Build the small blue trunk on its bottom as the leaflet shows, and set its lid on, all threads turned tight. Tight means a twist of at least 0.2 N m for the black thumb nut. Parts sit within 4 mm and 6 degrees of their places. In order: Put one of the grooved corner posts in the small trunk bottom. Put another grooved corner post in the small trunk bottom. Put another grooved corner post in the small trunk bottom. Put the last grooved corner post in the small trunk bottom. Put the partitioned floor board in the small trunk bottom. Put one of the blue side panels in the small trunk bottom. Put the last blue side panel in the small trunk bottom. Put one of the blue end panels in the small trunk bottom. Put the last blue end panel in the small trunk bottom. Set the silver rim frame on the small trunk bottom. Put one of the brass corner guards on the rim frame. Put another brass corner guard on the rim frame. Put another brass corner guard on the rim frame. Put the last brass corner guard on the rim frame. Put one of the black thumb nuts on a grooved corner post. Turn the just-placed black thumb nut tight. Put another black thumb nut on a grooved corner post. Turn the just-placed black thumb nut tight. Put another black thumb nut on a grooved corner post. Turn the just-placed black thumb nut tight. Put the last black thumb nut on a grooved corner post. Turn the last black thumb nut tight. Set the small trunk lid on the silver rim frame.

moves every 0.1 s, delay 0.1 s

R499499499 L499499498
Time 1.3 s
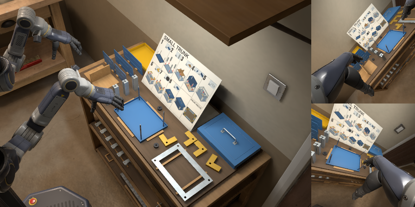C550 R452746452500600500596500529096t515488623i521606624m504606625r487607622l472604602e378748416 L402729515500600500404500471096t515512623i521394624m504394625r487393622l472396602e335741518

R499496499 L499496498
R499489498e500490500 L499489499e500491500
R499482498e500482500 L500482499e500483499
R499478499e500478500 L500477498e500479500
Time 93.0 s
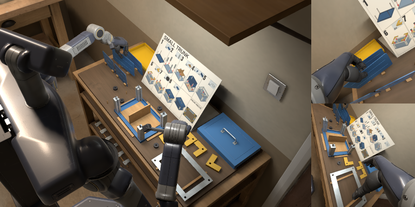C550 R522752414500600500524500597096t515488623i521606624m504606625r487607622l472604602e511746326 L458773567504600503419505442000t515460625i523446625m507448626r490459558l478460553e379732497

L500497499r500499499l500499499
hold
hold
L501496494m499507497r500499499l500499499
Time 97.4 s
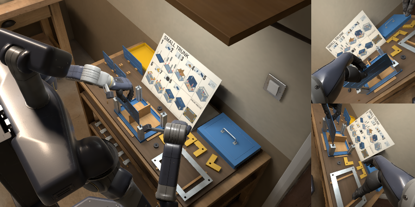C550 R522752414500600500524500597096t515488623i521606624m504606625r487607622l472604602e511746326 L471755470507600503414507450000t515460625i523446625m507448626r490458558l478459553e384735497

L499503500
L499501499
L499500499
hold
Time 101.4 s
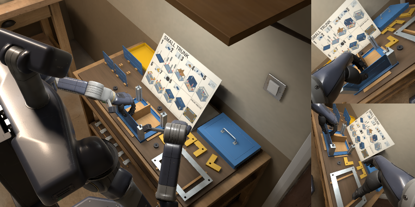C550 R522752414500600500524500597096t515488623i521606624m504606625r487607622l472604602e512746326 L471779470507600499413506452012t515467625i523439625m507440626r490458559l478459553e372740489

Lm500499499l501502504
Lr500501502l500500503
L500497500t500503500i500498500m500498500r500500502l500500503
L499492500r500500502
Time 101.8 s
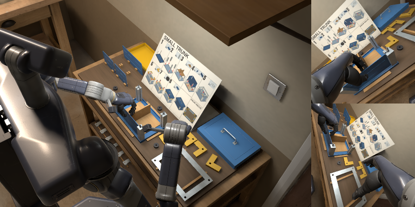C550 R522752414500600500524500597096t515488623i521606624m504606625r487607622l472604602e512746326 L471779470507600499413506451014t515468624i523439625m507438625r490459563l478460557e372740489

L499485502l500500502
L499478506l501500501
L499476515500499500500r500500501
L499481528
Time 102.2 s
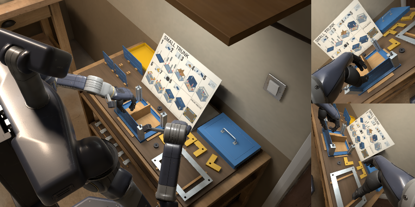C550 R522752414500600500524500597096t515488623i521606624m504606625r487607622l472604602e512746326 L471770474507600499413506451018t515470624i523437625m507437625r490459566l479461559e373737492

L499488539500499500500
L498496547501498501500e486481506
L498500552e488481505
L498501553500498500500e491484504
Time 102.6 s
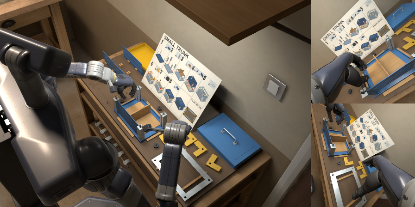C550 R522752414500600500524500597096t515488623i521606624m504606625r487607622l472604602e511746326 L470768491506600500414505449018t515470624i523437625m507437625r490459566l479461559e369731494

L498502553500498500500e494487504
L498502553501498500500e499488505
L499501553501498500500e502488507
L499501552501498500500e506490508
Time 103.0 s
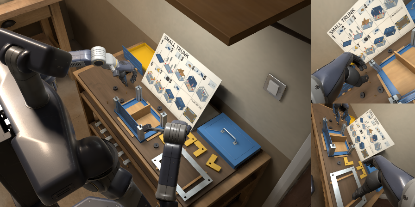C550 R522752414500600500524500597096t515488623i521606624m504606625r487607622l472604602e511746326 L470769518505600500416505447018t515470624i523437625m507437625r490459566l479461559e366723497

L499501552501498500500e509492508
L499502552501498500500e513493509
L498502552501498500500e514494509
L498501552501498500500e517495509
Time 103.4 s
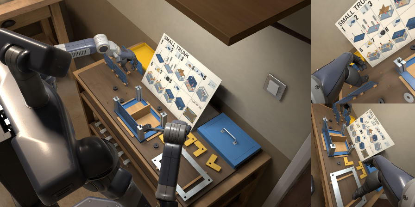C550 R522752414500600500524500597096t515488623i521606624m504606625r487607622l472604602e511746326 L470770542505600501417504444018t515470624i523437625m507437625r490459566l479461559e371719501

L498501552e521496510
L499501552502498500500e525497510
L499501548e526497509
L499501541501498500500
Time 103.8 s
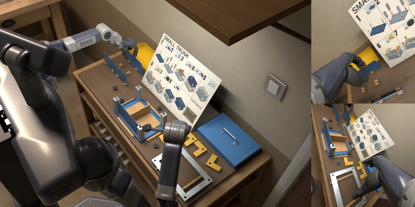C550 R522752414500600500524500597096t515488623i521606624m504606625r487607622l472604602e511746326 L469771565504600502418505443018t515470624i523437625m507437625r490459566l479461559e382717505

L499500530
L499500518
L499499508
L499499502
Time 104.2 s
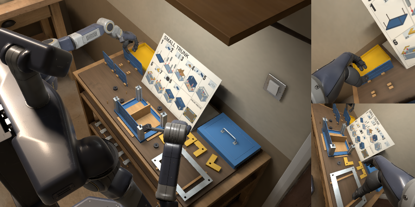C550 R522752414500600500524500597096t515488623i521606624m504606625r487607622l472604602e511746326 L469771575504600502419505442018t515470624i523437625m507437625r490459566l479461559e388717507

hold
hold
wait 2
L500502498
L500506498501500501500
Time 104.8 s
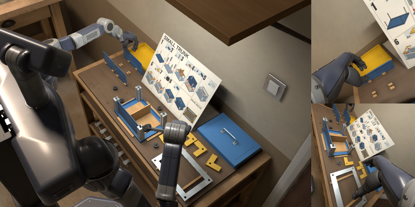C550 R522752414500600500524500597096t515488623i521606624m504606625r487607622l472604602e511746326 L469771575504600503419505441018t515470624i523437625m507437625r490459566l479461559e389717507

L500510499
L500513499
L500514499
L500513499
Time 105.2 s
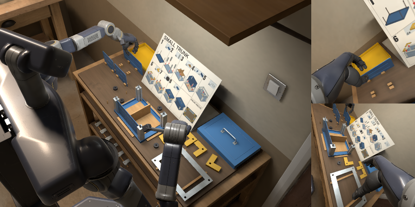C550 R522752414500600500524500597096t515488623i521606624m504606625r487607622l472604602e511746326 L469777575503600503419505441018t515470624i523437625m507437625r490459566l479461559e390720506

L500508499
L500505499
hold
hold
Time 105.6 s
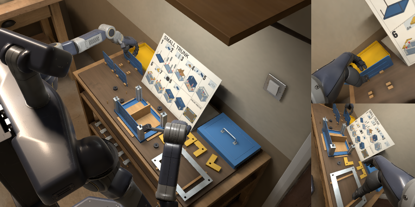C550 R522752414500600500524500597096t515488623i521606624m504606625r487607622l472604602e511746326 L470781576503600503419505441018t515470624i523437625m507437625r490459566l479461559e391722505

Lt500497500i500504500m500504500
Lt500496500i500505500m500505500
Li500505500m500505500
Lt500496500i500505500m500505500
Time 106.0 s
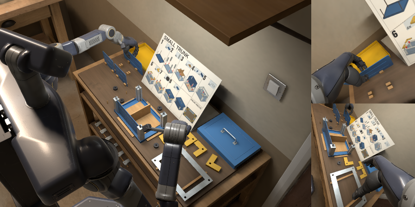C550 R522752414500600500524500597096t515488623i521606624m504606625r487607622l472604602e511746326 L470781576503600503419505441012t515467624i523441625m507440625r490459566l479461559e391722505

Lt500497500i500505500m500505500
Lt500497500i500505500m500505500
Lt500496500i500506500m500505500
Lm500504500
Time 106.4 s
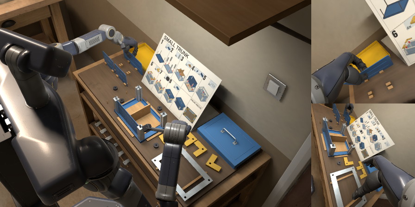C550 R522752414500600500524500597096t515488623i521606624m504606625r487607622l472604602e511746326 L470781576503600503419505441002t515464624i524446626m507446625r490459566l479461559e391722505

Lt500496500
Lt500497499i499503499m499502499
L499499499t501493497i499505498m499503498r500500498l500500499
L499495499t501489496i498506497m499505497r500500497l500500497
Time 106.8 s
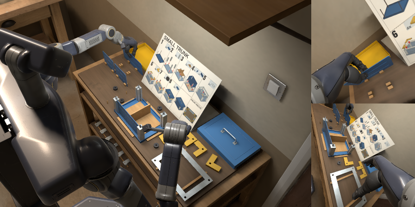C550 R522752414500600500524500597096t515488623i521606624m504606625r487607622l472604602e511746326 L470781576503600503419505442000t515463624i524449626m506448625r490459566l479461559e391722505

L499490499
L500485498t501489497i498506498m500505498r500500497
L500482498i499506498r500500497l501499498e497490502
L499482499l501499498e498489503
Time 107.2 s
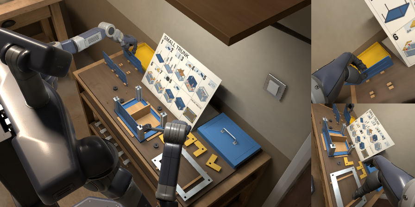C550 R522752414500600500524500597096t515488623i521606624m504606625r487607622l472604602e511746326 L469775576503600503419505441000t515462624i523449626m506449625r490460562l479460556e389719506

L500486499r500500497l501499498e499493501
L500492499m499506497l500500498e501497501
Lr500499497l500500498e501498500
hold
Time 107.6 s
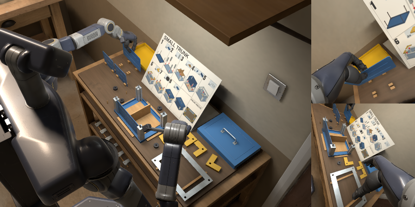C550 R522752414500600500524500597096t515488623i521606624m504606625r487607622l472604602e512746326 L470772576503600503419505441000t515462624i524449626m506449626r490459559l479460553e389717507

Lr500499498l500499498
hold
Lt502489496r499499498
L500499498
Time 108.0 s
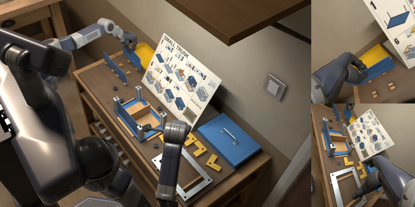C550 R522752414500600500524500597096t515488623i521606624m504606625r487607622l472604602e511746326 L469772576503600503419505441000t515462624i524449626m506449626r490458557l479459551e389717507

L500498497
hold
hold
hold
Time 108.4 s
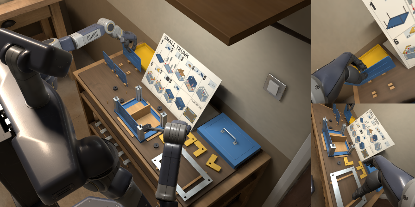C550 R522752414500600500524500597096t515488623i521606624m504606625r487607622l472604602e511746326 L470772575503600503419505442000t515461624i524449626m506449626r490458556l478459551e389717507

L500495496t501491497i498505498m500505497r500499500
L502491492t501492497
L505486482t501493498
L508482471501499500500i499504499m499504498
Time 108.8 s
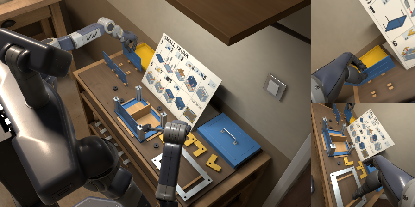C550 R522752414500600500524500597096t515488623i521606624m504606625r487607622l472604602e511746326 L470769573503600503419505441000t515462624i523449626m507449625r490457556l478459551e388716507

L512481460t501493498m499503498e486489500
L515481452e488489500
L516483449500500500500r500500501e492491500
L516483449l500500501e497492501
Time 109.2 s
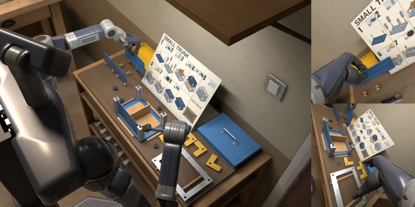C550 R522752414500600500524500597096t515488623i521606624m504606625r487607622l472604602e512746326 L477761552504600505420506441000t515462624i524449626m506449625r490457556l478459551e380711506

L516483448500499500500t501494498i499503499e501492502
L516483449501499500500m500503499e505493503
L516484449e510493504
L516484448500500500500e515493505
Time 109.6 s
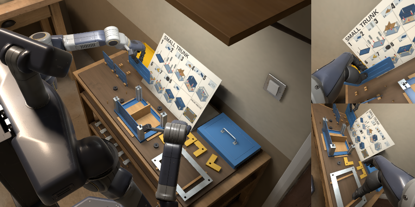C550 R522752414500600500524500597096t515488623i521606624m504606625r487607622l472604602e512746326 L483754533504600506420507440000t515462624i523449626m506448625r490457557l478459552e381709507

L516483448e520492506
L516483448501499500500e526492506
L516483449e531493505
L516485450e535493504
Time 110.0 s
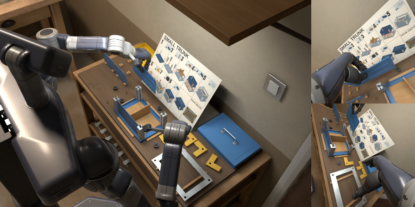C550 R522752414500600500524500597096t515488623i521606624m504606625r487607622l472604602e511746326 L492746507504600508421508439000t515462624i523449626m506448625r490457557l478459552e392705510

L514492454500500500500e535495502
L512500461501500499500e531498500
L508510473e521504499
L504517484e513508498
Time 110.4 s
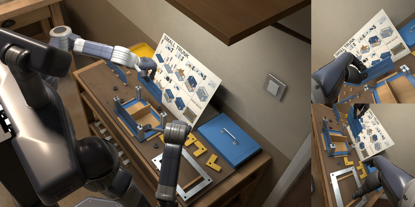C550 R522752414500600500524500597096t515488623i521606624m504606625r487607622l472604602e511746326 L497747490505599509421509439000t515462624i523449626m506448626r490457557l478459552e405704510

L500516492
L499512497
hold
L499501500
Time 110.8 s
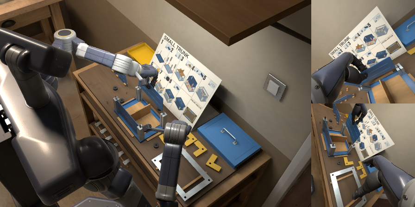C550 R522752414500600500524500597096t515488623i521606624m504606625r487607622l472604602e511746326 L498752489505600508421509439000t515462624i523449626m506448626r490457557l478459552e406707510

hold
hold
hold
hold
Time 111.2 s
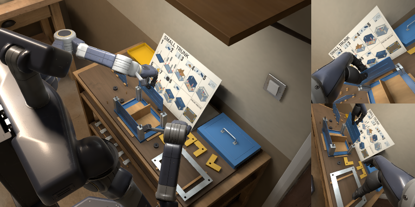C550 R522752414500600500524500597096t515488623i521606624m504606625r487607622l472604602e511746326 L498752489505600508421509439000t515462624i523449626m506448625r490457557l478459552e406707510

hold
L498500500
hold
hold
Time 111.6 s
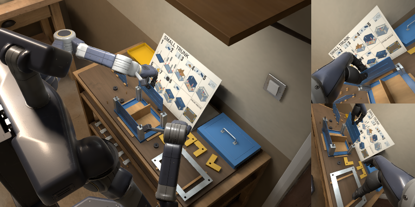C550 R522752414500600500524500597096t515488623i521606624m504606625r487607622l472604602e511746326 L497752489505600508421509439000t515462624i523449626m506448625r490457557l478459552e406707510

hold
L499500499499499499500
L499500500498499498500
L499501500498500498500
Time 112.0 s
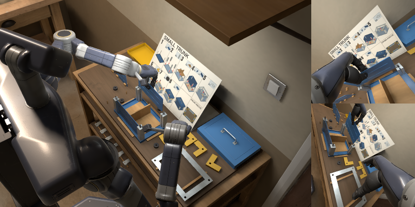C550 R522752414500600500524500597096t515488623i521606624m504606625r487607622l472604602e511746326 L497753489506600507422509439000t515462624i523449626m506448626r490457557l478459552e405708509

L499501500498500498500
Lt500493498i500502499
hold
hold
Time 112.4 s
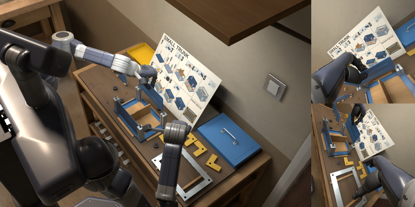C550 R522752414500600500524500597096t515488623i521606624m504606625r487607622l472604602e511746326 L497753489508600505422509438000t514463624i523451625m506448626r490457557l478459552e404709509

L500500499
hold
L499502499
L499503499499500501500
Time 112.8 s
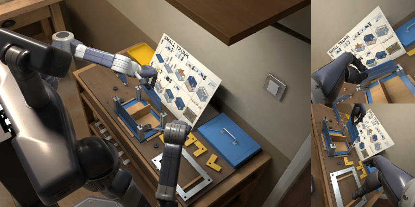C550 R522752414500600500524500597096t515488623i521606624m504606625r487607622l472604602e511746326 L498754489508600505422509438000t514463624i523451625m506448626r490457557l478459552e404710509

L499505499
L499505499
L499504500
L499503500
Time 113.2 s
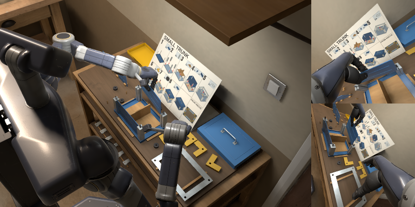C550 R522752414500600500524500597096t515488623i521606624m504606625r487607622l472604602e511746326 L498756489507600504422508438000t514463624i523451625m506448626r490457557l478459552e404711509

Lm500504498
hold
hold
L499497499
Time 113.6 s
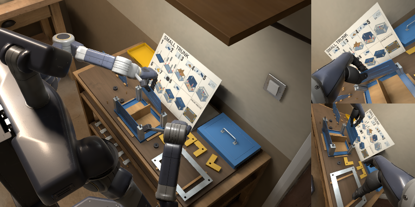C550 R522752414500600500524500597096t515488623i521606624m504606625r487607622l472604602e511746326 L498757489507600504422508438000t514463624i523451625m507448626r490457557l478459552e404711509

L499494499
L499490499
L499488499e502491502
L499489499
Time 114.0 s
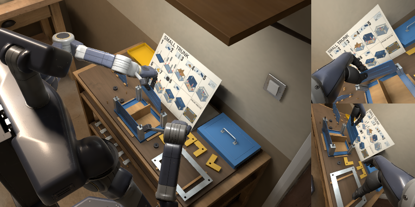C550 R522752414500600500524500597096t515488623i521606624m504606625r487607622l472604602e511746326 L498754489507600504422508438000t514463624i523451625m507448626r490457557l478459552e404710509

L499492499
hold
Lt502492498m499505497
hold
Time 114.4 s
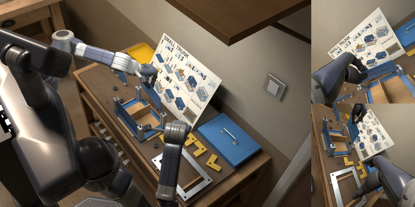C550 R522752414500600500524500597096t515488623i521606624m504606625r487607622l472604602e512746326 L498751489507600504422508438000t514463624i523451625m507448625r490457557l478459552e404708510

hold
L499500500501498500500
L500501500501496500500
L500503499501494500500
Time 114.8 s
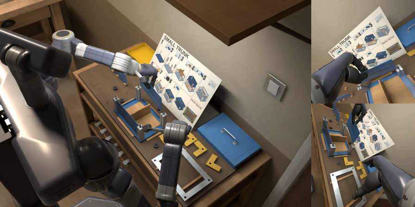C550 R522752414500600500524500597096t515488623i521606624m504606625r487607622l472604602e512746326 L498752489507600505424508436000t514463625i523451625m506449625r490457557l478459552e405708509

L500504499501493501500
L500503500501494501500
L499501500501496501500
hold
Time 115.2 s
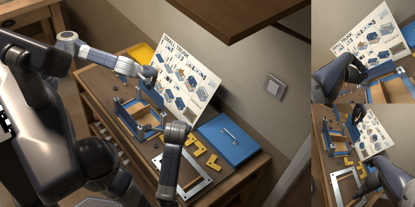C550 R522752414500600500524500597096t515488623i521606624m504606625r487607622l472604602e512746326 L498753489505600507429508430000t514463625i523451625m506449625r490457557l478459552e409709509

hold
L499500499499501500500
L499500500498502500500
L499499500498502500500
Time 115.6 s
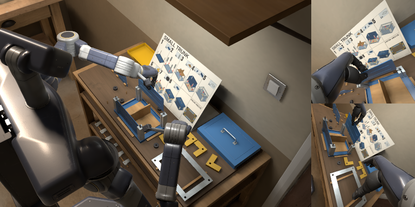C550 R522752414500600500524500597096t515488623i521606624m504606625r487607622l472604602e512746326 L498753489505600506428507431000t514463625i523451625m506449625r490457557l478459552e408709509

L499499500498502501500
hold
hold
hold
